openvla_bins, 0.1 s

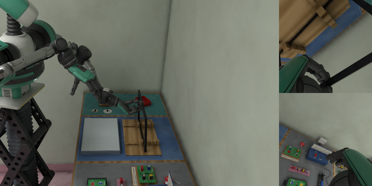R -215 7 1209, -7 90 43, 98 14 -12, 96, tips 15 -12 123, 21 106 124, 4 106 125, -13 107 122, -28 104 102. L 12 63 1722, 96 -26 -13, -29 -89 -36, 0, tips 15 -38 124, 23 -54 125, 7 -54 124, -10 -40 61, -21 -40 55. Base. Camera 1015, 7 -90 -43

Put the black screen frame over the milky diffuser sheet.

128 128 128 128 128 128 255 128 128 128 128 128 128 128 128 128 128 128 128 128 128 128 128 128 128 128 128 128 0 128 128 128 128 128 128 128 128 128 128 128 128 128 128 128 128 128 128
